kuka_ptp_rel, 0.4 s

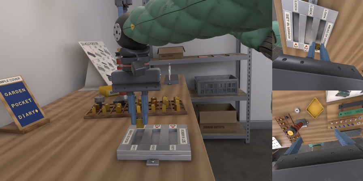R joints 129 42 -105 92 -62 100 -131, 766 -230 330, 0 0 -100, 0 -100 0, 110. L joints 116 62 -112 118 101 -86 -40, 667 324 53, 0 0 -100, 100 -6 0, 17. Torso joints 480. Camera 610 861 234, 11 -97 -20, -99 -10 -7

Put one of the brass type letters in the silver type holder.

L: PTP_REL {A1 -0.07, A2 -0.21, A3 0.04, A4 -0.13, A5 0.03, A6 0.05, A7 0.07}
L: GRIP(0.0)
